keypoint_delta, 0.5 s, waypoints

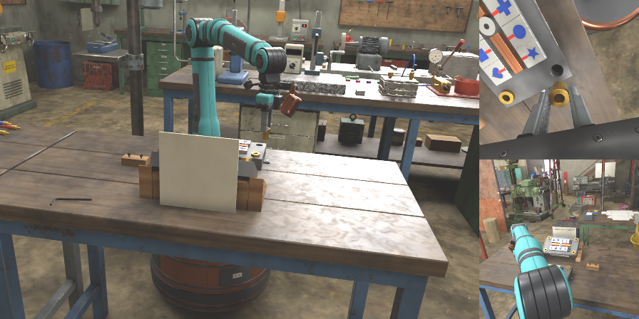R 112 417 1379, 1 100 -1, 40 0 92, 27. Base. Camera 524, 2 36 93, 100 -5 0

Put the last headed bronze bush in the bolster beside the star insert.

R481513509510501525488501476 B500500500
